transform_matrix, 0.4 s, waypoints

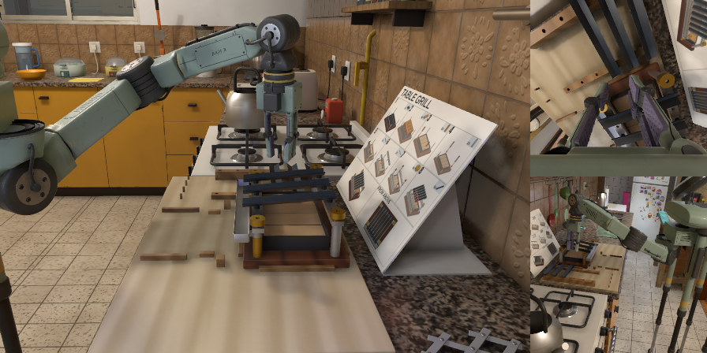R 752 17 134, 6 6 -100, 77 -64 0, 33. Base. Camera 481 -860 401, 25 91 -34, 97 -26 1
matrix: 0.640 0.766 0.055 0.752 0.763 -0.643 0.064 0.017 0.084 0.001 -0.996 0.134; gripper: 0.033
base: 0.000 0.000 0.000

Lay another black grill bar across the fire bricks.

matrix: 0.283 0.959 0.021 0.766 0.955 -0.284 0.084 0.089 0.086 -0.004 -0.996 0.104
